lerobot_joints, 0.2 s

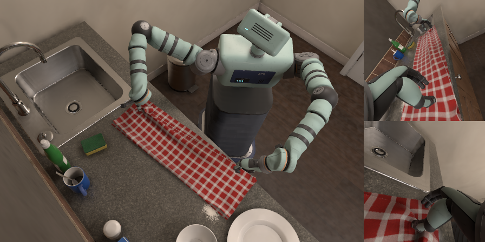R joints 76 128 -76 120 -120 128 -52, 265 -527 18, 11 2 -99, -95 -28 -11, 42, tips 13 12 104, 18 66 105, 3 67 105. L joints 131 27 -121 55 -23 71 87, 589 -58 78, 0 -1 -100, 14 99 -1, 28, tips 13 -19 104, 18 -60 105, 4 -60 105. Torso joints 156. Camera 1025 -306 1159, -51 -1 -86, -5 100 2
{"right_j1.pos": 75.7, "right_j2.pos": 128.0, "right_j3.pos": -75.7, "right_j4.pos": 119.9, "right_j5.pos": -120.4, "right_j6.pos": 127.9, "right_j7.pos": -52.1, "right_grip.pos": 52, "right_thumb_x.pos": 12.6, "right_thumb_y.pos": 12.1, "right_thumb_z.pos": 104.3, "right_index_x.pos": 17.9, "right_index_y.pos": 66.4, "right_index_z.pos": 105.1, "right_middle_x.pos": 3.3, "right_middle_y.pos": 66.5, "right_middle_z.pos": 105.1, "left_j1.pos": 131.2, "left_j2.pos": 27.2, "left_j3.pos": -120.9, "left_j4.pos": 55.1, "left_j5.pos": -22.9, "left_j6.pos": 71.1, "left_j7.pos": 86.8, "left_grip.pos": 35, "left_thumb_x.pos": 12.5, "left_thumb_y.pos": -18.9, "left_thumb_z.pos": 104.4, "left_index_x.pos": 17.8, "left_index_y.pos": -59.8, "left_index_z.pos": 105.4, "left_middle_x.pos": 3.6, "left_middle_y.pos": -59.6, "left_middle_z.pos": 105.1, "t1.pos": 155.9}

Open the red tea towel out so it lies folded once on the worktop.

{"right_j1.pos": 75.6, "right_j2.pos": 128.1, "right_j3.pos": -75.3, "right_j4.pos": 119.9, "right_j5.pos": -120.4, "right_j6.pos": 128.3, "right_j7.pos": -52.4, "right_grip.pos": 52, "right_thumb_x.pos": 12.8, "right_thumb_y.pos": 12.1, "right_thumb_z.pos": 104.3, "right_index_x.pos": 17.9, "right_index_y.pos": 66.7, "right_index_z.pos": 105.1, "right_middle_x.pos": 3.3, "right_middle_y.pos": 67.1, "right_middle_z.pos": 105.0, "left_j1.pos": 131.2, "left_j2.pos": 27.2, "left_j3.pos": -120.9, "left_j4.pos": 55.0, "left_j5.pos": -22.9, "left_j6.pos": 71.1, "left_j7.pos": 86.8, "left_grip.pos": 35, "left_thumb_x.pos": 12.3, "left_thumb_y.pos": -19.1, "left_thumb_z.pos": 104.4, "left_index_x.pos": 17.7, "left_index_y.pos": -60.3, "left_index_z.pos": 105.1, "left_middle_x.pos": 3.7, "left_middle_y.pos": -59.8, "left_middle_z.pos": 105.2, "t1.pos": 155.9}
